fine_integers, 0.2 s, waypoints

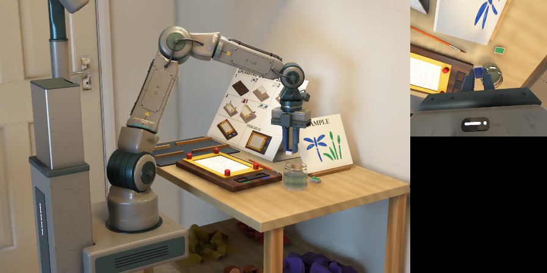R 531 -125 106, 1 0 -100, 46 -89 0, 18. Base. Camera -645 -1563 631, 50 83 -25, 85 -52 -1
53085,-12500,10638,30506,7429,201,1771,0,0,0

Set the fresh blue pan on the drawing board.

49186,-10457,9630,31286,3115,98,0,5,2,-5
